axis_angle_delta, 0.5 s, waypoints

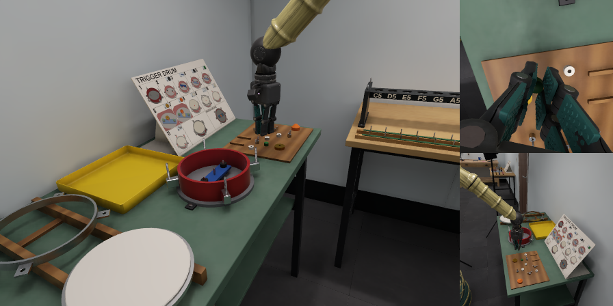R 769 -312 90, 1 1 -100, 88 -47 1, 11. Base. Camera 491 482 417, 41 -80 -44, -90 -43 -6

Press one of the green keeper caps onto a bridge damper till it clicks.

position: 2.9 10.1 2.7; rotation: -0.34 0.94 0.02 0.3; gripper: 0.0
base: 0.0 0.0 0.0
